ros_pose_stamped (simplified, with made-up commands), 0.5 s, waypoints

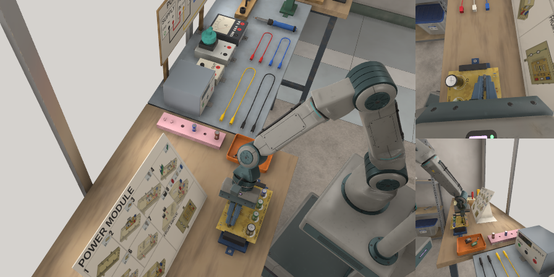R 328 412 61, -18 54 -82, 95 32 0, 5. Camera 115 844 1140, 35 -46 -82, -76 -65 5
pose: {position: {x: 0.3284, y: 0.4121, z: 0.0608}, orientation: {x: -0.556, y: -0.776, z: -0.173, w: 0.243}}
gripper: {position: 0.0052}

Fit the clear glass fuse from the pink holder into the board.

pose: {position: {x: 0.3284, y: 0.4113, z: 0.0707}, orientation: {x: -0.556, y: -0.776, z: -0.172, w: 0.243}}
gripper: {position: 0.0202}
